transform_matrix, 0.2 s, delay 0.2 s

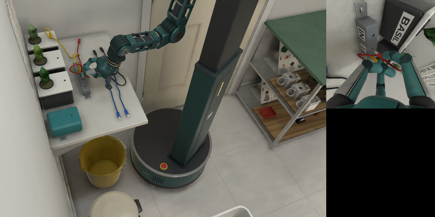R 292 407 74, 71 44 -55, 49 26 84, 18, tips 0 27 115, 12 7 151, -10 6 149. Base. Camera -451 998 1060, 30 -54 -79, -78 -61 12
matrix: -0.506 0.485 0.714 0.292 0.862 0.257 0.436 0.407 0.028 0.836 -0.548 0.074; gripper: 0.018; thumb: 0.000 0.027 0.115; index: 0.012 0.007 0.151; middle: -0.010 0.006 0.149
base: 0.000 0.000 0.000

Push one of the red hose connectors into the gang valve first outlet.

matrix: -0.504 0.483 0.716 0.293 0.863 0.256 0.435 0.409 0.027 0.837 -0.546 0.074; gripper: 0.003; index: -0.005 -0.004 0.139; middle: 0.007 -0.004 0.137
